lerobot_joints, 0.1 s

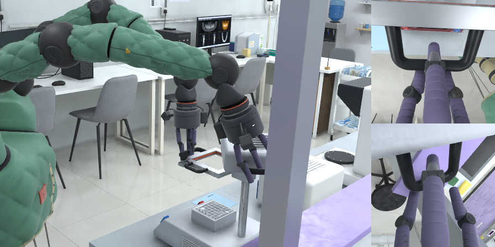R joints 9 43 8 48 -17 53 -127, 777 -347 401, 42 1 -91, 78 50 37, 52. L joints -11 40 14 79 -23 49 11, 613 65 274, 6 -6 -100, -25 -97 5, 22. Torso joints 435. Camera 611 -1319 810, -1 95 -30, 100 2 3
{"right_j1.pos": 8.9, "right_j2.pos": 42.8, "right_j3.pos": 8.1, "right_j4.pos": 48.3, "right_j5.pos": -17.1, "right_j6.pos": 53.4, "right_j7.pos": -126.7, "right_grip.pos": 51, "left_j1.pos": -11.3, "left_j2.pos": 39.5, "left_j3.pos": 13.8, "left_j4.pos": 79.5, "left_j5.pos": -22.5, "left_j6.pos": 49.0, "left_j7.pos": 11.3, "left_grip.pos": 21, "t1.pos": 434.6}

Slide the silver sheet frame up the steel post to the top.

{"right_j1.pos": 9.2, "right_j2.pos": 43.8, "right_j3.pos": 8.3, "right_j4.pos": 47.8, "right_j5.pos": -17.2, "right_j6.pos": 52.4, "right_j7.pos": -126.7, "right_grip.pos": 51, "left_j1.pos": -12.0, "left_j2.pos": 37.8, "left_j3.pos": 13.2, "left_j4.pos": 80.0, "left_j5.pos": -22.1, "left_j6.pos": 50.6, "left_j7.pos": 10.6, "left_grip.pos": 0, "t1.pos": 434.8}
